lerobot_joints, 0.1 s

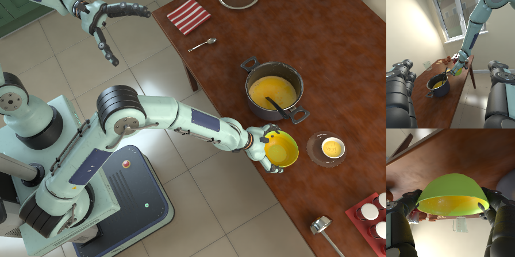R joints -22 57 -43 97 30 -2 -91, 769 -358 90, 55 -27 -79, 46 89 1, 116, tips 0 -68 177, 15 67 179, -15 74 178. L joints 12 7 -6 134 62 79 -94, 511 119 434, 44 -89 -7, -87 -41 -25, 152, tips 0 92 177, 15 -91 178, -15 -91 178. Torso joints 495. Camera 465 -593 1233, 7 38 -92, 86 -49 -13
{"right_j1.pos": -21.9, "right_j2.pos": 56.6, "right_j3.pos": -43.4, "right_j4.pos": 96.9, "right_j5.pos": 29.5, "right_j6.pos": -2.1, "right_j7.pos": -91.2, "right_grip.pos": 76, "right_thumb_x.pos": 0.0, "right_thumb_y.pos": -68.2, "right_thumb_z.pos": 177.3, "right_index_x.pos": 15.2, "right_index_y.pos": 67.4, "right_index_z.pos": 178.7, "right_middle_x.pos": -15.2, "right_middle_y.pos": 73.6, "right_middle_z.pos": 178.2, "left_j1.pos": 11.7, "left_j2.pos": 7.2, "left_j3.pos": -5.6, "left_j4.pos": 133.7, "left_j5.pos": 62.2, "left_j6.pos": 78.9, "left_j7.pos": -94.0, "left_grip.pos": 100, "left_thumb_x.pos": 0.0, "left_thumb_y.pos": 92.1, "left_thumb_z.pos": 176.5, "left_index_x.pos": 15.2, "left_index_y.pos": -90.6, "left_index_z.pos": 178.0, "left_middle_x.pos": -15.2, "left_middle_y.pos": -90.6, "left_middle_z.pos": 178.0, "t1.pos": 495.1}

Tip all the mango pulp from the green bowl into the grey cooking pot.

{"right_j1.pos": -17.0, "right_j2.pos": 59.3, "right_j3.pos": -40.8, "right_j4.pos": 93.2, "right_j5.pos": 28.5, "right_j6.pos": -4.2, "right_j7.pos": -91.0, "right_grip.pos": 67, "right_thumb_x.pos": 0.0, "right_thumb_y.pos": -58.0, "right_thumb_z.pos": 178.4, "right_index_x.pos": 15.2, "right_index_y.pos": 58.7, "right_index_z.pos": 179.6, "right_middle_x.pos": -15.2, "right_middle_y.pos": 64.2, "right_middle_z.pos": 179.9, "left_j1.pos": 11.7, "left_j2.pos": 7.2, "left_j3.pos": -5.6, "left_j4.pos": 133.7, "left_j5.pos": 62.1, "left_j6.pos": 79.0, "left_j7.pos": -94.0, "left_grip.pos": 100, "left_thumb_x.pos": 0.0, "left_thumb_y.pos": 92.1, "left_thumb_z.pos": 176.5, "left_index_x.pos": 15.2, "left_index_y.pos": -90.7, "left_index_z.pos": 178.0, "left_middle_x.pos": -15.2, "left_middle_y.pos": -90.7, "left_middle_z.pos": 178.0, "t1.pos": 495.2}
